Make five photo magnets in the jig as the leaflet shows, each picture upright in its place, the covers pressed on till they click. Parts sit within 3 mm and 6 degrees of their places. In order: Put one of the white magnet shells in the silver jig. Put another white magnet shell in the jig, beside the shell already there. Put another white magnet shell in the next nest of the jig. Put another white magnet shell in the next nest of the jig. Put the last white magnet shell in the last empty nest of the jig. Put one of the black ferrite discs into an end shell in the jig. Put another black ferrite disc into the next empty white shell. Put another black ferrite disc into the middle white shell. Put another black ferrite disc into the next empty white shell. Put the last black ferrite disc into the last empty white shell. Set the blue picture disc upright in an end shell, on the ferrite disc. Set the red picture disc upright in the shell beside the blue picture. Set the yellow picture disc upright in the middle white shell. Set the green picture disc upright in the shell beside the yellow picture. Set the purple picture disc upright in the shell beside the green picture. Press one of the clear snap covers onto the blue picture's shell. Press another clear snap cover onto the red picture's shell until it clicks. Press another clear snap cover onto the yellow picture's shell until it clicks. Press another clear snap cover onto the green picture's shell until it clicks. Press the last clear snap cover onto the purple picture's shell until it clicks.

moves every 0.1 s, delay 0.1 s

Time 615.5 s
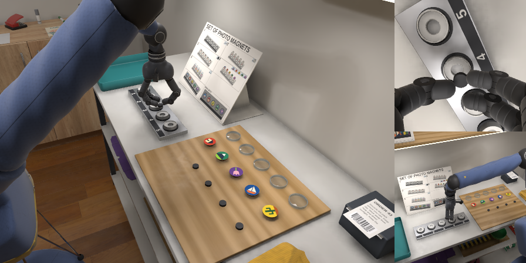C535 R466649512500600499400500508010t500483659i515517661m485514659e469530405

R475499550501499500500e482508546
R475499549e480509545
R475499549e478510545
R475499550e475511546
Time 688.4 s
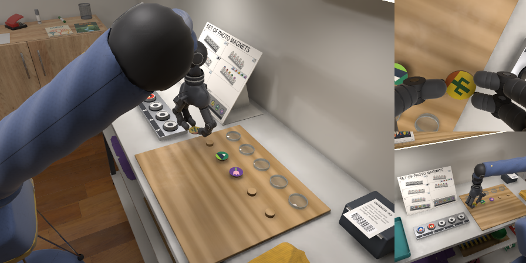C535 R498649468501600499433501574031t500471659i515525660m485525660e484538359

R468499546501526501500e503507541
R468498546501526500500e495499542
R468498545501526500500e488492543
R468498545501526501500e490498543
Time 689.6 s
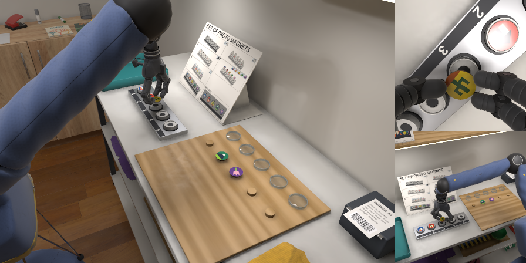C535 R460653524500600499543500590031t500471659i515525660m485525660e473540416

R498508502501507500500
hold
hold
hold
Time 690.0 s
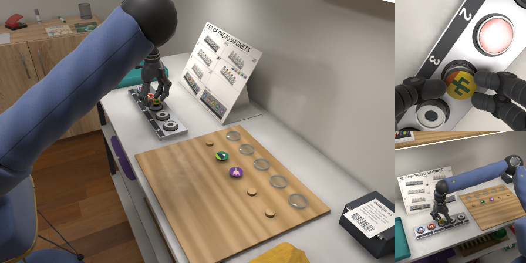C535 R460656525500600500551500586031t500471659i515525660m485525660e475544418

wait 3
R499499500
hold
hold
R499502500
R499505500
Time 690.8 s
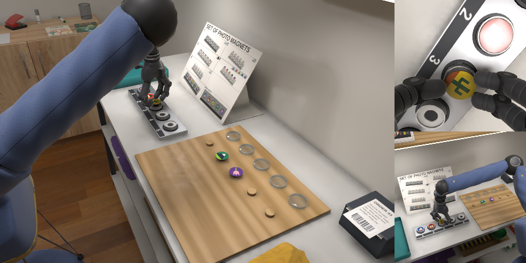C535 R460656525500600500551500586031t500471659i515525660m485525660e475544418

R499505500
R499504500i500499500
Rt500501500m500499500
Rt500499500i500501500m500501500
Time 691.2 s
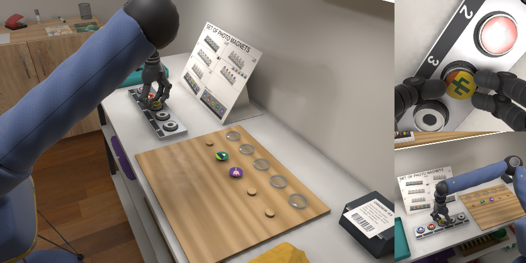C535 R460659525500600500551500586031t500472659i515525660m485525660e476545418

Rt500497500i500502500m500502500
Ri500503500m500503500
Ri500503500m500503500
hold
Rt500501500
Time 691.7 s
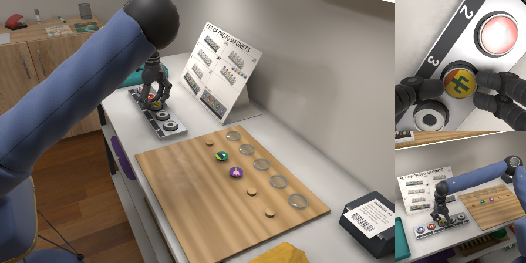C535 R460658525500600500551500586037t500469659i515528660m485528660e476545418

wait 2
R499491501
R500483498
R508478488500497500500e497487485
R519479476500493500500t500499500i500501500m500501500e501485474
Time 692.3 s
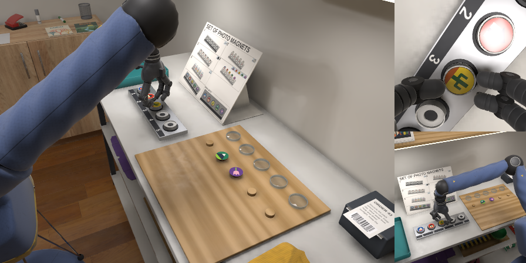C535 R460655525500600500551500586037t500470659i515529660m485529660e475544417

R527486466500490500500e508489466
R530494461500487500500e511494462
R532498459499485500500t500499500e511496461
R532499459499485499500e509496461
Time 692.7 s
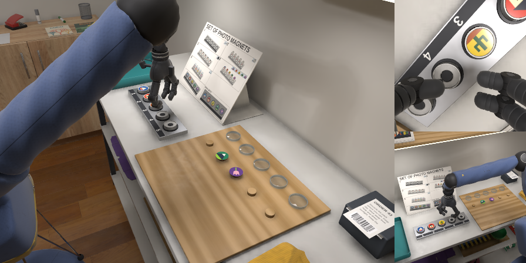C535 R471649511500600501538499593038t500469659i515530660m485530661e478538402

R532498459500485499500e508496461
R532498459499486500500e507498463
R533499459499485500500e506498463
R532499460499485499500e504498465
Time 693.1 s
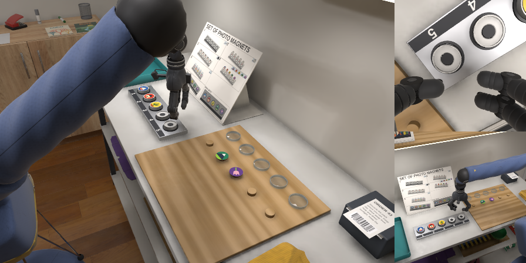C535 R486649492500600500516500599039t500469659i515530660m485530661e481536383

R532498459499485499500e503498464
R531499459499486499500e502500466
R532499460499486499500e500500467
R532499460500485500500e500500468
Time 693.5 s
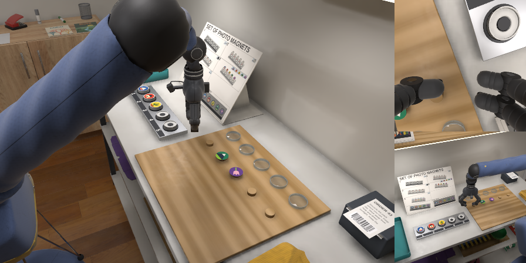C535 R501649473500600500492500600039t500469659i515530660m485530661e482535367

R532500459500485500500e500501469
R532502460499485499500e500502472
R527508465499486499500e502505478
R522513472499486499500
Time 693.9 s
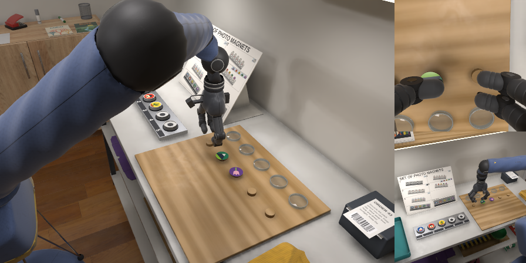C535 R515650455499600501470499595039t500469659i515530660m485530661e481535352

R513514483499488499500e510515488
R504513493499492499500e514520493
R500508499500496499500e510515497
hold
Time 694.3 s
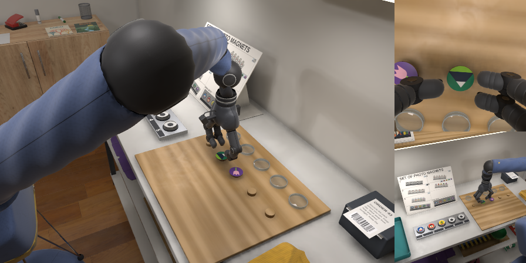C535 R522656447500600500453500588039t500468659i515530660m485530661e485541346

hold
hold
hold
hold
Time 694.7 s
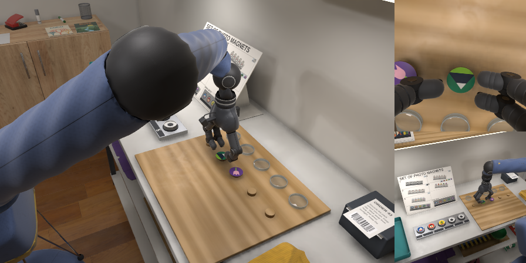C535 R522657447500600500452500588039t500468659i515530660m485530661e485542345

R499504500
R499509500
R499509500
R499506500
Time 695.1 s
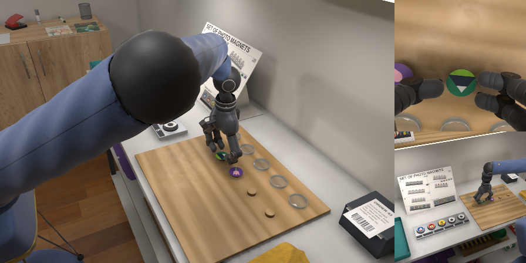C535 R522660447500600500452500588039t500468659i515530660m485530661e486543345

R499502500
hold
Rt500505500i500495500m500495500
hold
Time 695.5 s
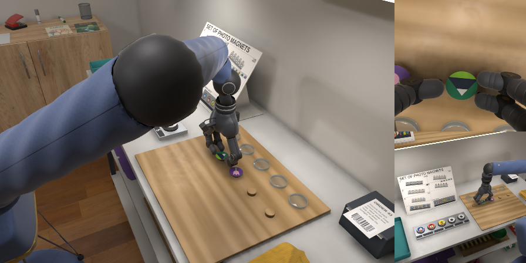C535 R522661446500600500452500588039t500469659i515530660m485530661e487544345

Rt500505500i500495500m500494500
Rt500503500i500496500m500496500
Rt500499499i500499499m500499499
Rt500500499i500498499m500498499
hold
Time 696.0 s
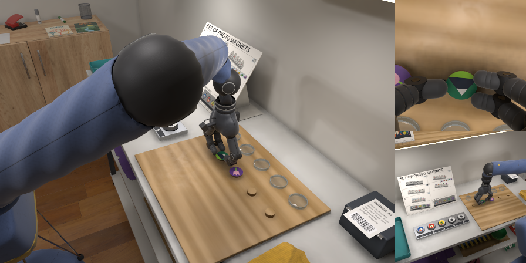C535 R522661446500600500452500588030t500472659i515525661m485525661e487544345

Rt500503499i500498499m500498499
hold
hold
hold
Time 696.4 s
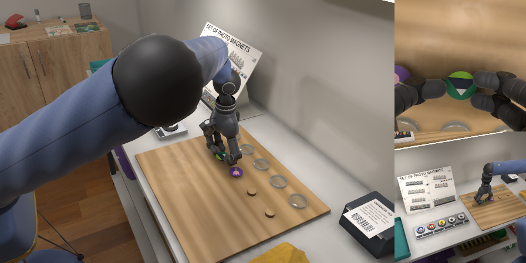C535 R522661446500600500452500588030t500472659i515525660m485524660e487544345

Ri500498500
R498498501
hold
hold
hold
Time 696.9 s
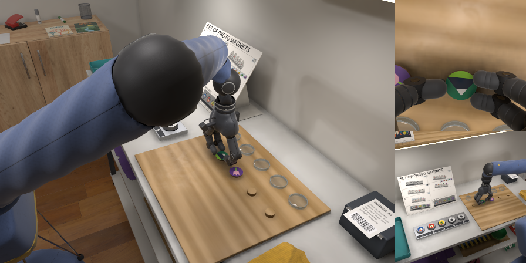C535 R522661447500600500452500588030t500472659i515525660m485524660e487544345

R499491500
R498482502
R490476510
R481475519e492486515
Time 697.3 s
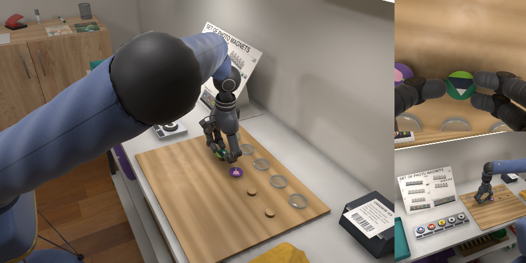C535 R522658447500600500453500588030t500472659i515524660m485524660e486543345

R474480528499500500500e493487523
R469487534e497493527
R466493537e499496529
R466497537e500498529
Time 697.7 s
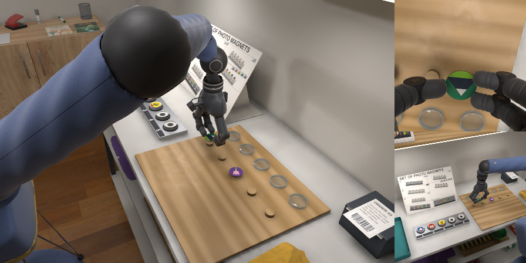C535 R511650458500600500452500588030t500472659i515525660m485524660e483537354

R466498537e500499530
R465498538e499500531
R466499537e499500531
R466499537e498501532
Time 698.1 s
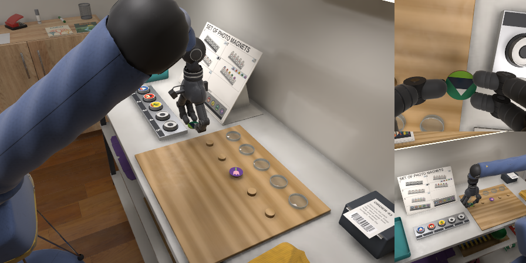C535 R497649475501600499453501588030t500472659i515524660m485524660e482535368

R466498537e497501533
R466499536e496502533
R466500537e495502534
R467502536e495504535
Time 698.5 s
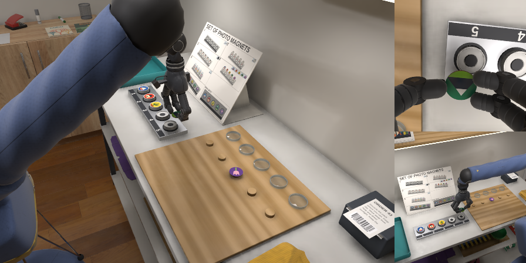C535 R482649491501600499453501588030t500472659i515524660m485524660e479534384

R470507532e496506532
R475511527e499509527
R485513517e503510517
R493512507e505509507
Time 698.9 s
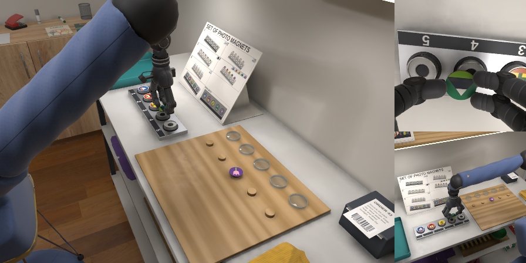C535 R470652505501600499453501588030t500472659i515525660m485524660e477536399

R497507501e505507502
Re503504499
R499499500
hold
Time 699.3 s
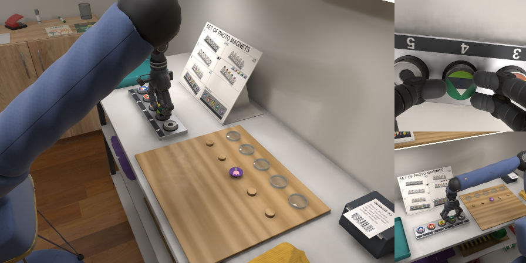C535 R468656507500600500453500588030t500472659i515525660m485524660e478538401

hold
R499502501
R499504501
R499505500
R499504500m500499500
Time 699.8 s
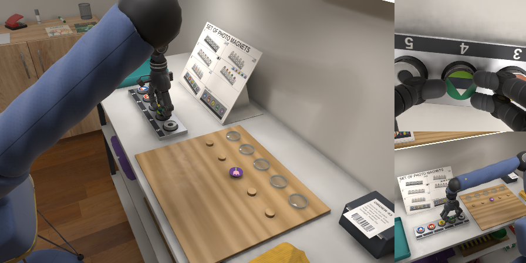C535 R468657507500600500453500588030t500472659i515525660m485524660e478539401

R499502500t500501500i500499500
Rt500499500i500501500m500501500
Rt500497500i500502500m500502500
Rt500496500i500504500m500504500
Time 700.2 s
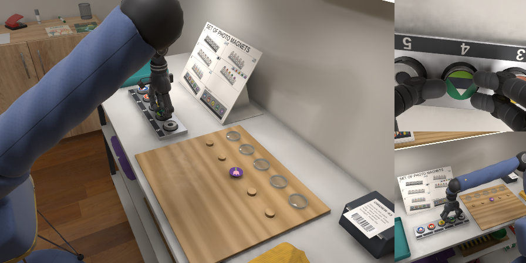C535 R468658507500600500453500588030t500472659i515525660m485524660e479540402

Rt500498500i500504500m500504500
hold
hold
hold
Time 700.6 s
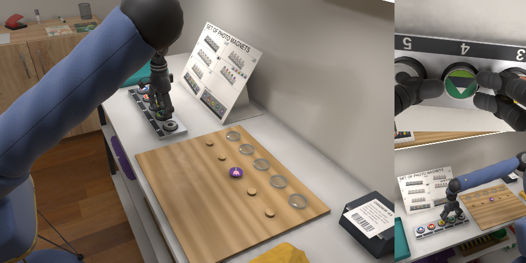C535 R468658507500600500453500588037t500469659i515529661m485529660e479540401

hold
R499490500
R501482498
R509478488e498489483
R519480476t500499500i500501500m500501500e501489472
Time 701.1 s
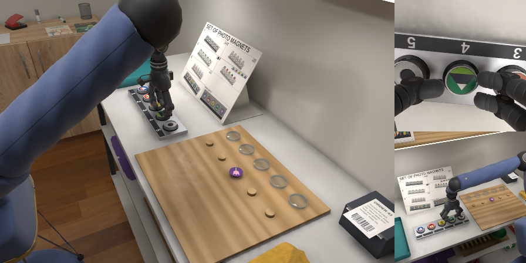C535 R469655507500600500453500588037t500469659i515529661m485529660e478538400

R527486465e506494463
R531494460e509500460
R532497459e509502460
R532499459e508502461
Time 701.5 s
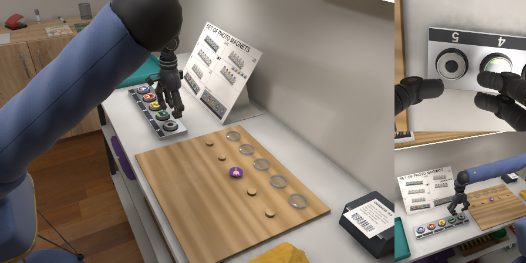C535 R480649492500600500453500588039t500468659i515530661m485529660e479535384

R532499458e507503461
R532499459e505503463
R533499458e504503463
R532498459e503504465
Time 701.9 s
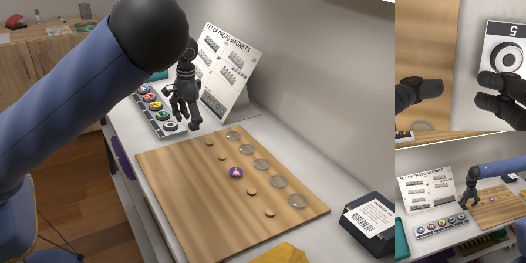C535 R495649474500600500452499588039t500468659i515530661m485530660e482535366

R532499459e502505466
R533499459e501505467
R532498459e500505469
R533498458e500506469
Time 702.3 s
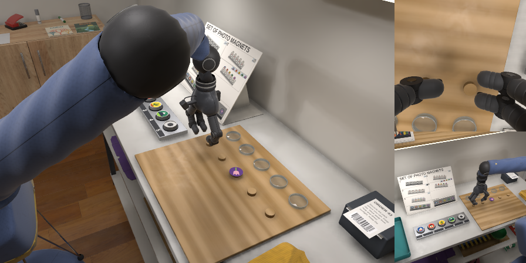C535 R509649455500600501452499588039t500468659i515530661m485530660e483537350

R533500458e500507471
R531503460e500507474
R528507465e502509478
R522512471e504511483
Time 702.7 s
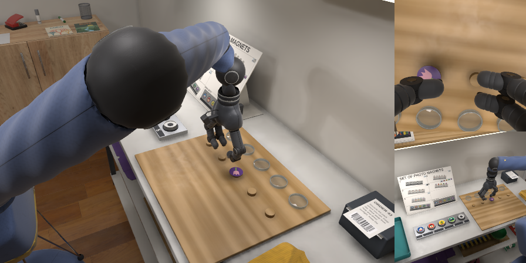C535 R524650436499600501453499588039t500468659i515530661m485530660e482540336

R513515482e505511490
R505513494
R500507500
hold
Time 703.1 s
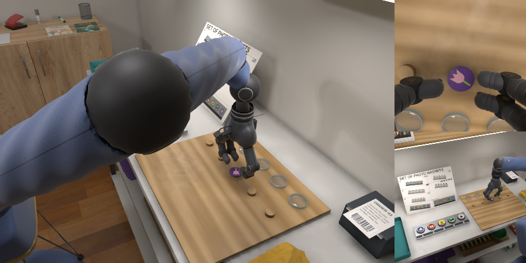C535 R531656427499600500452500588039t500468659i515530661m485530660e483544331

hold
hold
R499504500
R499509501
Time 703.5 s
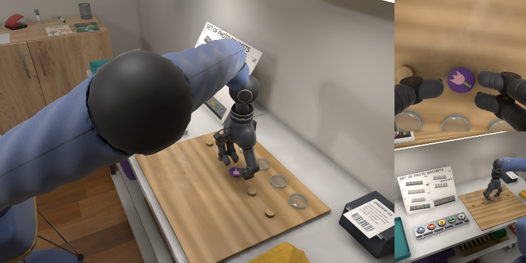C535 R531657427500600500453500588039t500468659i515530661m485530660e484544331

R499510501
R499506500
hold
R498499500
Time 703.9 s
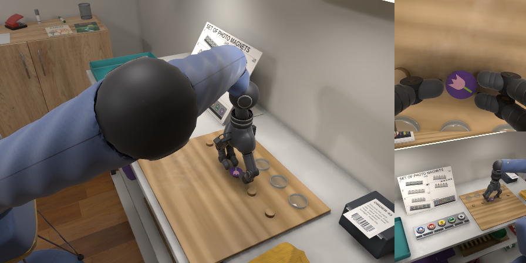C535 R531661427500600500453500588039t500468659i515530661m485530660e485546331

Rt500505500i500495500m500496500
Rt500506500m500495500
Ri500494500m500495500
Rt500503500i500496500m500495500
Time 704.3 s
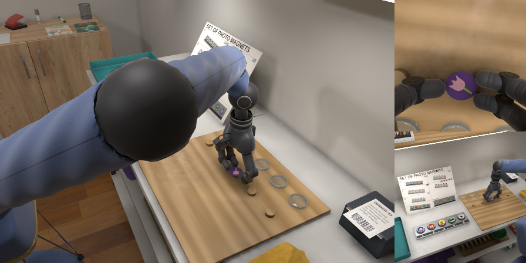C535 R531661427500600500453500588033t500472659i515527661m485527660e485546331

Rt500498499i500499499m500499499
Rt500500499i500498499m500498499
Ri500499499
Rt500503499i500498499m500498499
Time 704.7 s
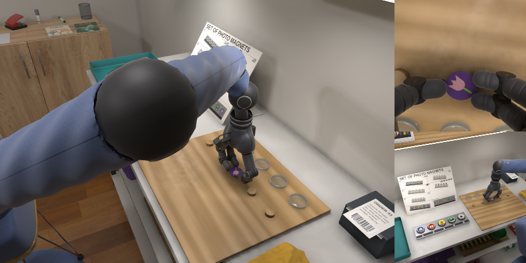C535 R531661427500600500453500588030t500472658i515524660m485525660e485546331

hold
Ri500498500
hold
R499497501
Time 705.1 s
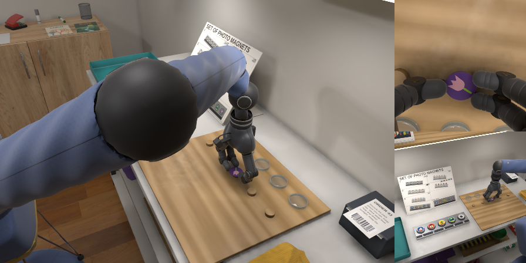C535 R531661427500600500453500588030t500472659i515524660m485525660e485546331

R499490501
R498483502500499500500
R490477510500493500500e493487507
R481474520500485500500e491483514
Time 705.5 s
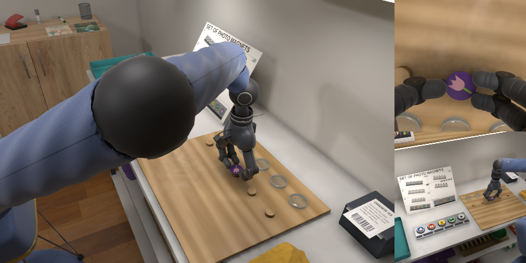C535 R531658428500600500452500588030t500472659i515524660m485525660e484545331

R474479529500476499500e493484520
R468487536500470500500e495485525
R466494539500467500500e496487529
R466497539500466500500e496489530
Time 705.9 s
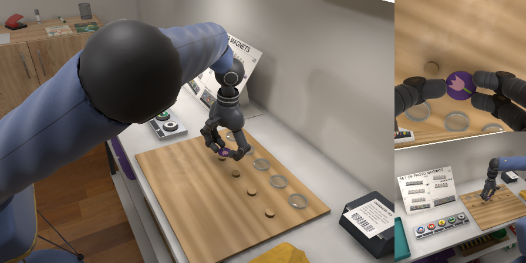C535 R521650440500600500426500567030t500472659i515524660m485525660e480536339

R466497538500466500500
R466497538500467500500
R465499538500466500500e495491532
R465499538501466500500e493490532
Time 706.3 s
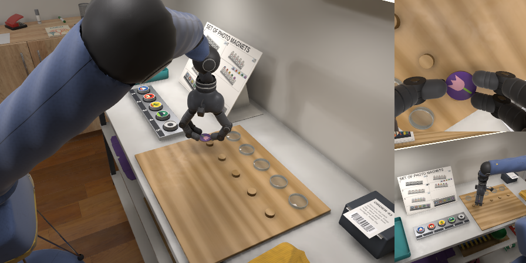C535 R506649457500600499402501521030t500472659i515524660m485525660e478531354

R465498538501467500500e492491532
R466498538500467500500e492493534
R466500538500467501500e492494535
R467502537501467501500e491494534
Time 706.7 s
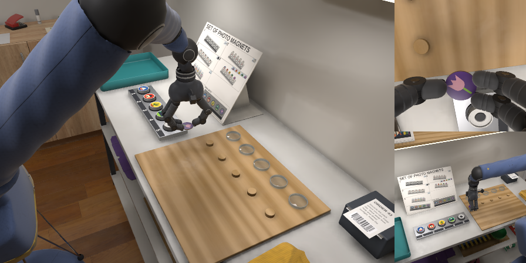C535 R491649474501600499405500469030t500472659i515524660m485525660e473526369

R470506533501466500500
R475511527501468500500
R485513517501475500500
R494512507501482500500
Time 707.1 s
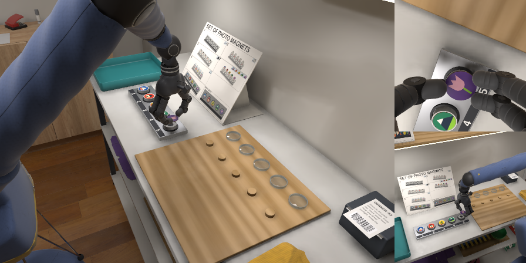C535 R479652488500600499432500426030t500472659i515524660m485525660e469523384

R498507501501490500500
R499501500500497500500
hold
R498499500
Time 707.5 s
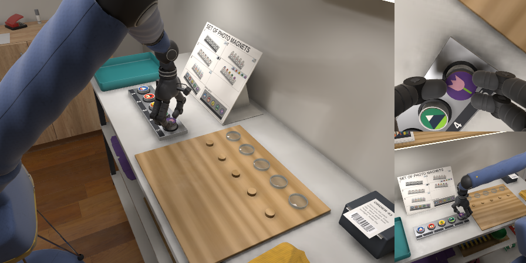C535 R478656490500600500446500416030t500472659i515524660m485525660e469524387

hold
R499501500
R499504500
R499505500
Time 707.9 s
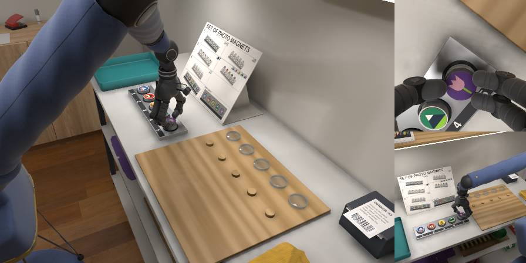C535 R477656490500600500446500416030t500472659i515524660m485525660e469524387

R499504501i500499499m500499500
Rt500501500i500499500
Rt500499500i500501500m500501500
R499499500t500497500i500502500m500502500
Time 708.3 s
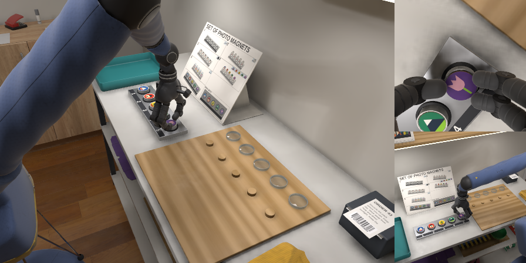C535 R477658490500600500446500416030t500472659i515524660m485525660e470525388

Rt500496500i500504500m500504500
Rt500498500i500505500
hold
hold
